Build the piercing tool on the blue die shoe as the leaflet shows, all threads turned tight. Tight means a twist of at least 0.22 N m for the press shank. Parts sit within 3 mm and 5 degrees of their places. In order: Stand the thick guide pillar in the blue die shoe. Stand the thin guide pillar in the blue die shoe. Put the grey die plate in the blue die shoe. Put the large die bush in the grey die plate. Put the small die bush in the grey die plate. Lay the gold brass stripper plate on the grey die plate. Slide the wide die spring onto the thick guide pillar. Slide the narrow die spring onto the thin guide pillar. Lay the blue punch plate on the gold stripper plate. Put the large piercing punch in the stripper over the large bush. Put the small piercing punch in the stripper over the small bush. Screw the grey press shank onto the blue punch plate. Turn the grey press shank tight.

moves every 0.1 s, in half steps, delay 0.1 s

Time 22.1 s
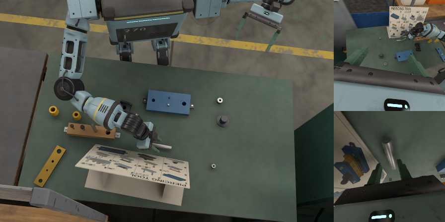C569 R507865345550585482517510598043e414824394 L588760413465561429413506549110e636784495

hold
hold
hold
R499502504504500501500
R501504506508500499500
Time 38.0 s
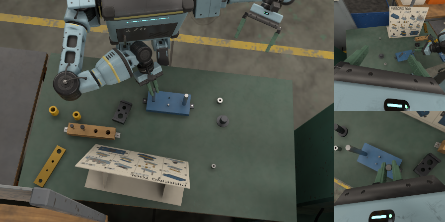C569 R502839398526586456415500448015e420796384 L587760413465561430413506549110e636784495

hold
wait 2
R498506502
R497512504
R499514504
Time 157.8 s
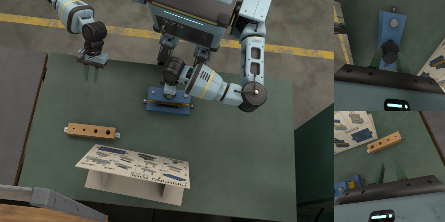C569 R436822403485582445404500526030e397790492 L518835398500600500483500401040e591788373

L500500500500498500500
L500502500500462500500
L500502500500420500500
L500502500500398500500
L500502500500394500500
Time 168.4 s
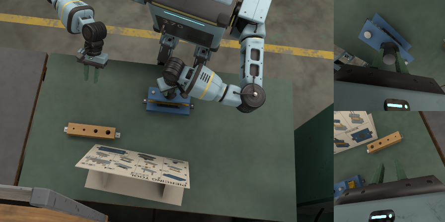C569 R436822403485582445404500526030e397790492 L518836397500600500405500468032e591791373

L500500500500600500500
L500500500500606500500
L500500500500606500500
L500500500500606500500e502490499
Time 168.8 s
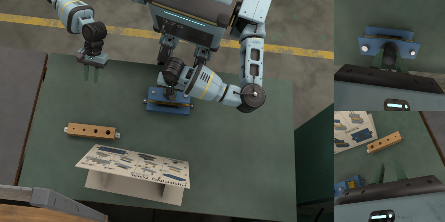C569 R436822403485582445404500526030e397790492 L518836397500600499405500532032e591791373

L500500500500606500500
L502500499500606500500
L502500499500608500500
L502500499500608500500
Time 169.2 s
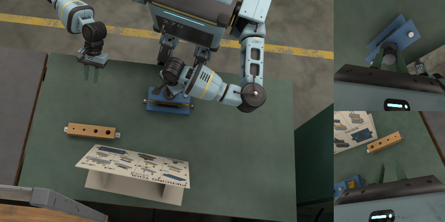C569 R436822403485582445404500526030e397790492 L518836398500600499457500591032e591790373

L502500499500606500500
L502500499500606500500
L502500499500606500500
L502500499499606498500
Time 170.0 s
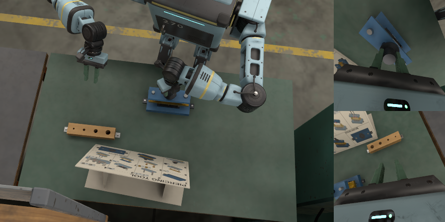C569 R436822403485582445404500526030e397790492 L518836398499600500596501529032e591790373

L501500497499606498500
L501500497500606500500
L499500498500606500500
L499500498500606500500
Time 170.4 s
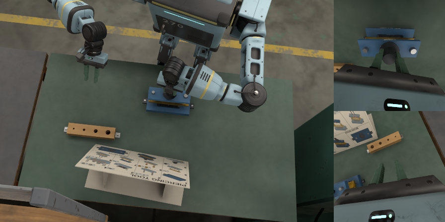C569 R436822403485582445404500526030e397790493 L518836398499600500592500460032e592789373

L499500498500606500500
L499500498500606500500
L499500498500606500500
L499500498500604500500
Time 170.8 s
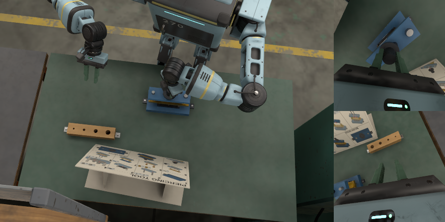C569 R436822403485582445404500526030e397790493 L518836398500600500525500403032e592789373

L500500500500570500500
L500500500500528500500
hold
hold
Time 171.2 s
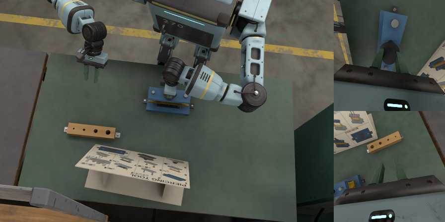C569 R436822403485582445404500526030e397790493 L518836398500600500484500401032e592789373

L500500500500500500510
L500500500500500500508
hold
hold
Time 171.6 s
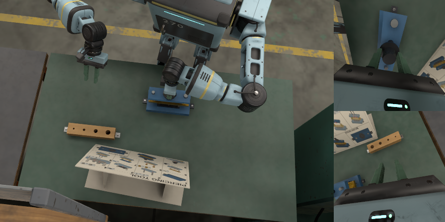C569 R436822403485582445404500526030e397790493 L518836397500600500484500401040e592789373

L500500500500496500500
L500500500500464500500e497492499
L500500500500422500500
L500500500500400500500
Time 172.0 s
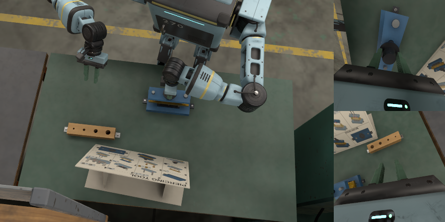C569 R436822403485582445404500526030e397790492 L518836398500600500495500400040e592788373

L500498500500394500500
L500500500500394500500
L500500500500394500500
L500500500500394500500
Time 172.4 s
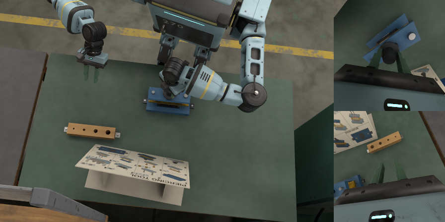C569 R436822403485582445404500526030e397790492 L518836397500600499574500432040e591789373

L500500500500394500500
L500500500500394500500
L500500500500394500500
L500500500500394500500e500496500
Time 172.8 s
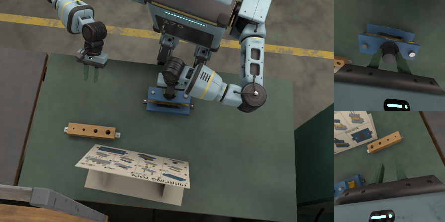C569 R436822403485582445404500526030e397790492 L518836397500600499600500496040e591790373

L500500500500394500500
L500500500500394500500
L500500500500394500500
L500500500500394500500
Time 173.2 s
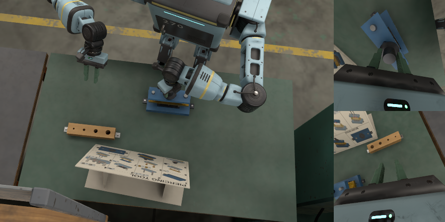C569 R436822403485582445404500526030e397790492 L518836398500600500565500576040e591790373

L500500500500394500500
L500500500500394500500
L500500500498394501500
L500500500498394501500
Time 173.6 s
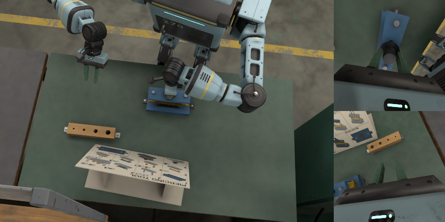C569 R436822403485582445404500526030e397790492 L518836397500600500500500600040e591790373

L500500500500394500500e498496501
L500500500500394500500
L500500500500394500500
L500502500500396500500
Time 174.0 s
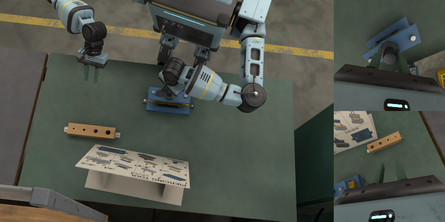C569 R436822403485582445404500526030e397790492 L518836397500600499428500569040e591790373

L500500500500394500500
L500500500500394500500
L500500500500398500500
L500500500500430500500
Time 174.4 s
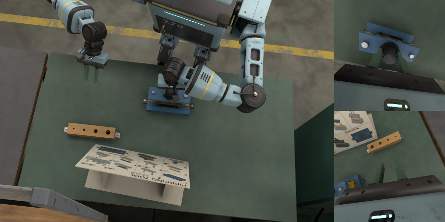C569 R436822403485582445404500526030e397790492 L518836397500600499401500487040e591792373

L500500500500472500500
hold
hold
L500500500500500500485
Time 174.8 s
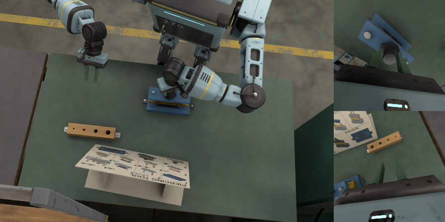C569 R436822403485582445404500526030e397790492 L518836397500600499406500466040e591792373

hold
hold
L500500500
L500500500500518500500
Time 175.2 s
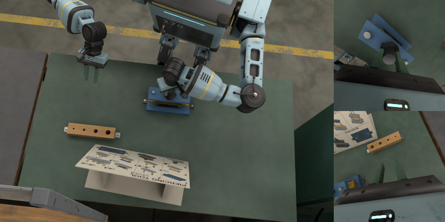C569 R436822403485582445404500526030e397790492 L518836397500600499406499466032e591792373

L500500500500558500500
L500500500500592500504
L500500500500604500500e500490500
L500500500500606500500
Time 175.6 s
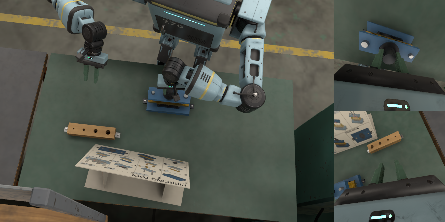C569 R436822403485582445404500526030e397790492 L518836397500600499403500524032e591791373

L500500500500606500500
L500500500500606500500
L500500500500606500500
L500500500500606500500
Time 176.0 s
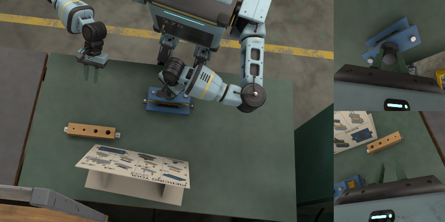C569 R436822403485582445404500526030e397790492 L518836398499600500450500587032e591791373

L500500500500606500500
L502500499500606500500
L502500499500606500500
L502500499500606500500
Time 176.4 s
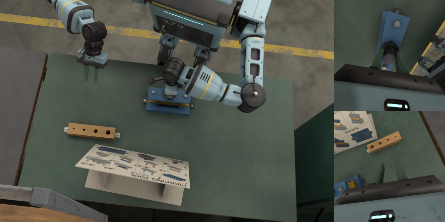C569 R436822403485582445404500526030e397790492 L518836398499600500518500598032e591791373

L502500499500606500500
L501500497500606500500e500490500
L501500497500606500500
L501500497500606500500
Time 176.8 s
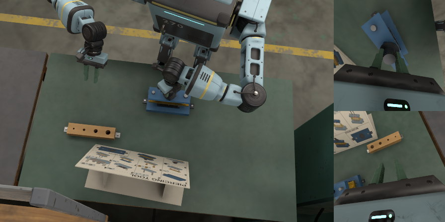C569 R436822403485582445404500526030e397790493 L518836398500600500588500547032e592789373

L499500498500606500500
L499500498500606500500
L499500498500606500500
L499500498500606500500
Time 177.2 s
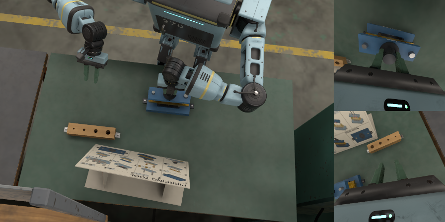C569 R436822403485582445404500526030e397790492 L518836398500600500598500479032e591789373

L499500498500606500500
L499500498500606500500
L499500498500604500500
L499500498500604500500e500490500
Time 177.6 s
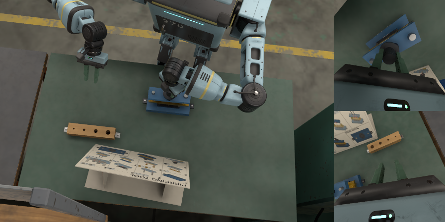C569 R436822403485582445404500526030e397790492 L518836398500600500552500415032e591789373

L499500498500606500500
L499500498500590500500
L500500500500548500500
L500500500500514500500
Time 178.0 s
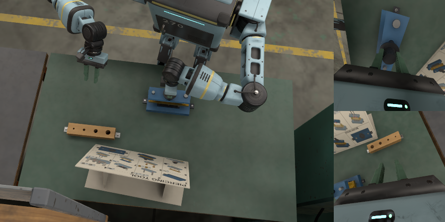C569 R436822403485582445404500526030e397790493 L518836398500600500485500401032e592788373

hold
hold
L500500500500500500510
L500500500500500500508
hold
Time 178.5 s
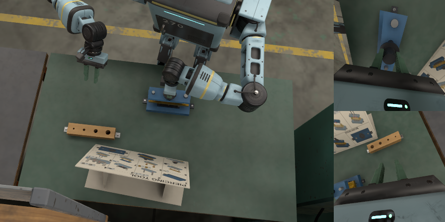C569 R436822403485582445404500526030e397790493 L518836397500600499484499401041e592788373

hold
L500500500500484500500
L500500500500442500500
L500500500500408500500
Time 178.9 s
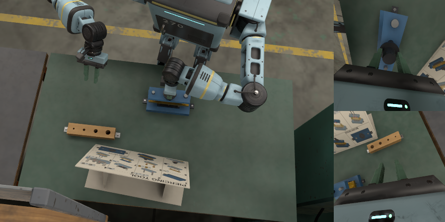C569 R436822403485582445404500526030e397790493 L518836397500600500495499400040e592788373

L500500500500396500500
L500500500500396500500
L500500500500396500500
L498500501500394500500
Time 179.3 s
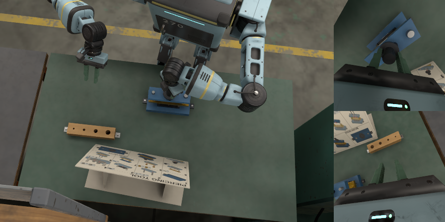C569 R436822403485582445404500526030e397790493 L518836397500600500566500425040e592789373

L498500501500394500500e499496498
L500500500500394500500
L502498499500394500500
L500498500500396500500
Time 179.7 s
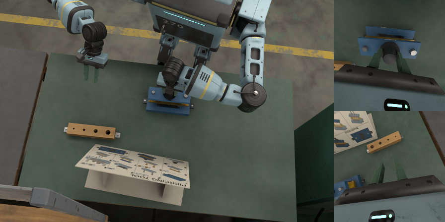C569 R436822403485582445404500526030e397790492 L518836398500600500599500486040e591789373

L500500500500396500500
L500500500500394500500
L500500500500394500500
L500500500500394500500
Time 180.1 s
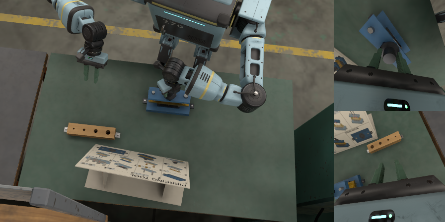C569 R436822403485582445404500526030e397790492 L518836397500600500579500561040e591790373

L500500500498394501500
L500500500498396501500
L500502500500396500500e500496500
L500502500500394500500
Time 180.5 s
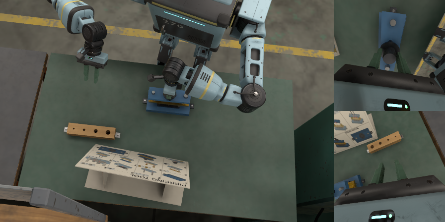C569 R436822403485582445404500526030e397790492 L518836397499600499512501599040e591791373

L500500500500394500500
L500500500500394500500
L500500500500394500500
L500500500500396500500
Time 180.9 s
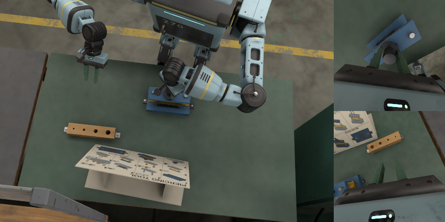C569 R436822403485582445404500526030e397790492 L518836397500600499429500571040e591791373

L500500500500396500500
L500500500500394500500
L500500500500394500500
L500500500500412500500
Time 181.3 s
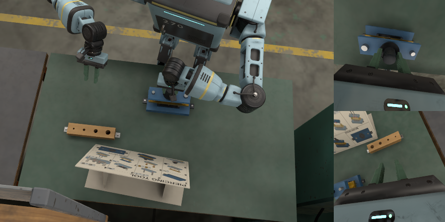C569 R436822403485582445404500526030e397790492 L518836397500600500400500499040e591792373

L500500500500452500500
hold
hold
L500500500500500500460
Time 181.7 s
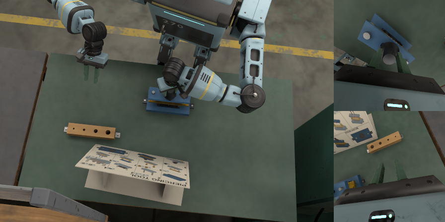C569 R436822403485582445404500526030e397790492 L518836397500600499405499468040e591793373

hold
hold
hold
L500500500500504500500
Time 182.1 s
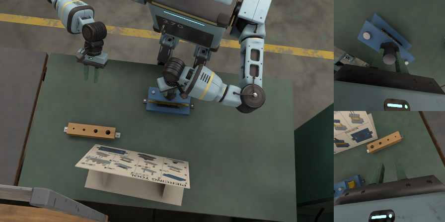C569 R436822403485582445404500526030e397790492 L518836397500600499405499468032e591793373

L500500500500536500500e500490500
L500500500500576500500
L500500500500596500500
L500500500500600500500
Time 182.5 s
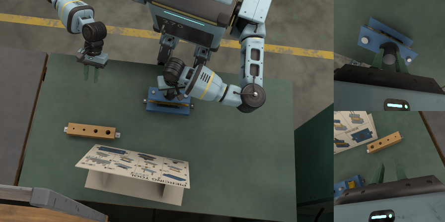C569 R436822403485582445404500526030e397790493 L518836397500600500400500496032e591791373

L500500500500602500500
L500500500500602500500
L500500500500602500500
L500500500500602500500
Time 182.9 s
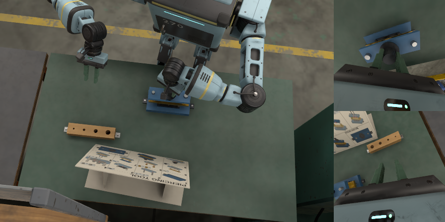C569 R436822403485582445404500526030e397790492 L518836397500600500425500566032e591791373

L500500500500600500500
L502500499500600500500
L502500499500602500500
L502500499500602500500
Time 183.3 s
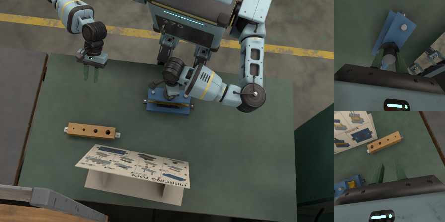C569 R436822403485582445404500526030e397790492 L518836398500600500492500600032e591791373

L502500499500602500500e500490500
L502500499500602500500
L501500497500600500500
L501500497500600500500
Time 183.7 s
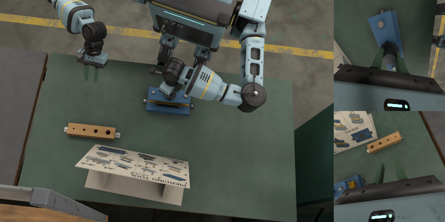C569 R436822403485582445404500526030e397790493 L518836398500600500564500577032e591790373

L501500497500602500500
L499500498500602500500
L499500498500602500500
L499500498500602500500
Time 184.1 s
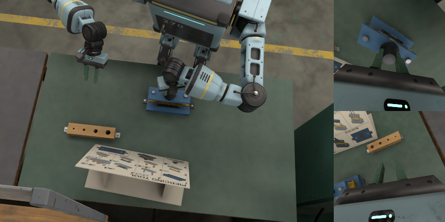C569 R436822403485582445404500526030e397790492 L518836398500600500600500501032e591790373

L499500498500596500500
L499500498500588500500
L499500498498580501500
L497500499498572501500
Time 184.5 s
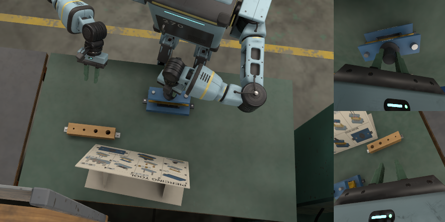C569 R436822403485582445404500526030e397790492 L518837398500600500582500443032e592790373

L497500499500566500500e497490499
L498500501500564500500
L500500500500560500500
L500500500500552500500
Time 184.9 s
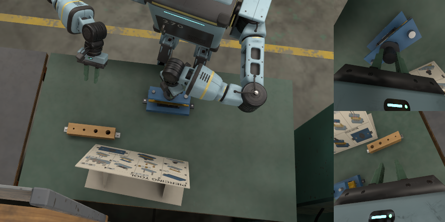C569 R436822403485582445404500526030e397790492 L518837397500600500540500408031e592788373

L500500500500534500500
hold
hold
L504500500500494500500
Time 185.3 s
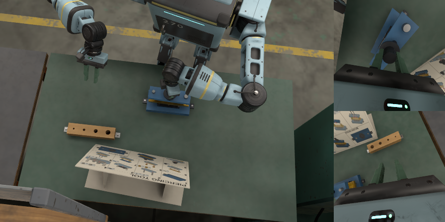C569 R436822403485582445404500526030e397790492 L518837397500600500522500402032e591788373

L504500500500488500500
L504500500500488500500
L504500500
hold
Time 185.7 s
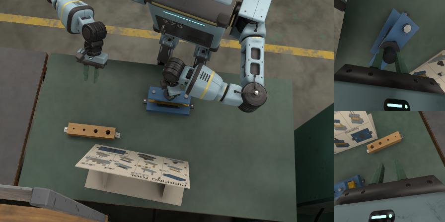C569 R436822403485582445404500526030e397790492 L518837398499600499526500403032e592788373

hold
L500500500500500500500
hold
hold
hold
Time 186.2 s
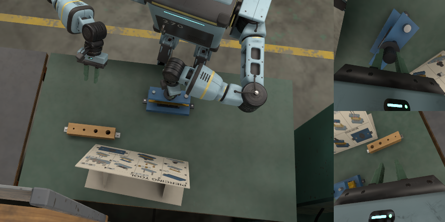C569 R436822403485582445404500526030e397790492 L518837397499600499527500404032e592789373

L502500499500500500515
hold
hold
hold
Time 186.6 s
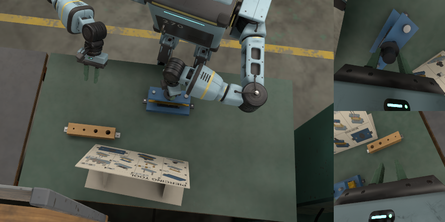C569 R436822403485582445404500526030e397790492 L518837397499600499527500404047e592789373

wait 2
L501480502500494500500
L504460500501484497500
L507454495502466495500
L512460491504446492500
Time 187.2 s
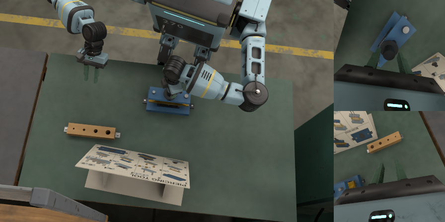C569 R436822403485582445404500526030e397790492 L519830397501600500540500408047e592785373

L519464489505436492500
L524466485505434492500
L527470481507434491500
L527474481508432493500
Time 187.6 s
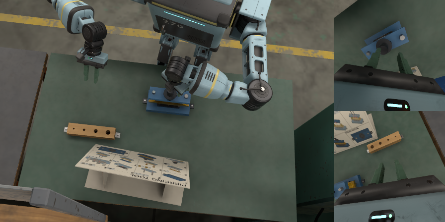C569 R436822403485582445404500526030e397790492 L524822394506600507579500438047e595781373

L529478481509432495500e539488501
L530480478509432497500e546486502
L530482478510434498500
L528482479510434498500
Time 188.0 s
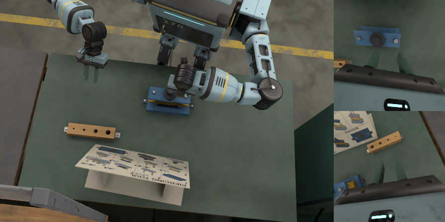C569 R436822403485582445404500526030e397790492 L531818389502599516599500485047e605779373

L528484477511434500500
L530486476511434500500
L530488476511432502500
L529488474510432505500e561496516
